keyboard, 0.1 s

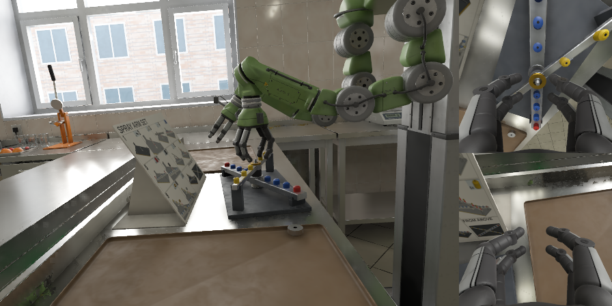R -68 178 1217, -60 79 7, 12 0 99, 35, tips 18 -25 147, 18 25 147, -18 26 147, -18 -25 147. L 64 206 932, 0 100 0, 87 0 49, 43, tips 18 29 147, 18 -30 147, -18 -30 147, -18 30 147. Base. Camera 327, -1 20 98, 100 7 0

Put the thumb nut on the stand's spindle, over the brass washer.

R> x1 L> d1 r4 s19 e2
